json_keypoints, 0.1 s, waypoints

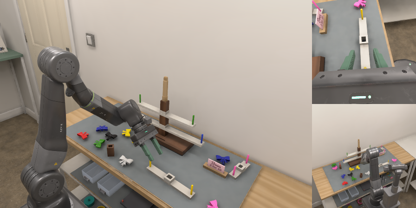R 440 -228 110, -3 -69 -72, -100 5 0, 46. Base. Camera -161 -703 773, 69 55 -48, 63 -78 2
{"arm": {"points": [443.9, -144.8, 196.3, 473.0, -229.6, 109.9, 406.6, -226.3, 109.9]}, "base": [0.0, 0.0, 0.000]}

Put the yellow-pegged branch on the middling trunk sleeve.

{"arm": {"points": [442.0, -192.1, 147.3, 470.9, -277.0, 60.9, 404.5, -273.6, 61.0]}, "base": [0.1, -0.2, 0.000]}
